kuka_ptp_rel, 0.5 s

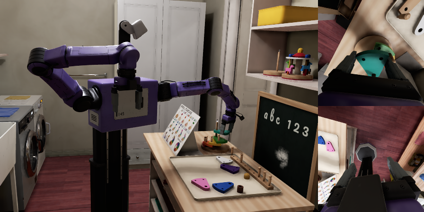R joints 151 48 61 114 -10 -114 95, 386 -175 1259, 0 0 -100, 0 -100 0, 94. L joints 108 51 -69 70 75 -71 96, 103 776 938, -16 -1 -99, 8 -100 0, 82. Torso joints 831. Base. Camera 1365 -740 1505, -79 58 -21, 59 81 3

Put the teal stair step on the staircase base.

L: PTP_REL {A1 -3.15, A2 2.42, A3 5.19, A4 -2.20, A5 -1.20, A6 3.36, A7 -0.38}
L: GRIP(72.4)
